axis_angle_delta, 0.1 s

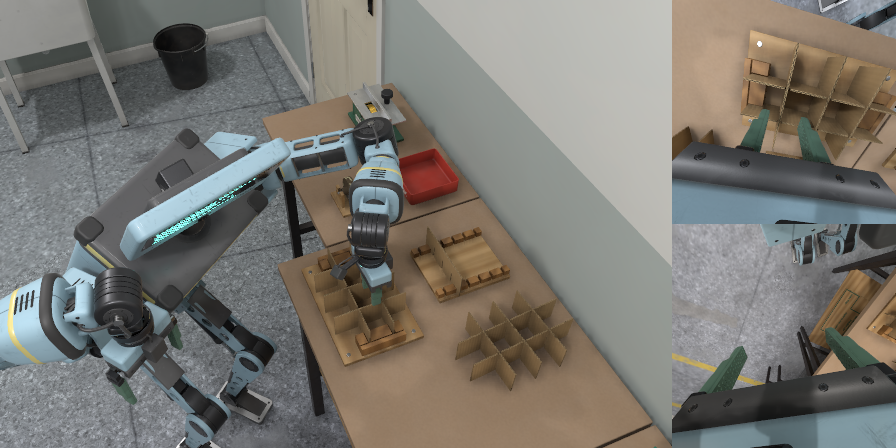R 312 -299 333, 0 0 -100, 0 100 0, 110. L 490 159 127, 1 0 -100, -79 62 -1, 41. Base. Camera 912 -611 1323, -37 56 -74, 86 51 -4

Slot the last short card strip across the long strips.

right position: 0.0 0.0 0.0
left position: 0.6 2.7 4.4; rotation: 0.81 0.59 -0.02 0.5; gripper: 7.0
base: 0.0 0.0 0.0
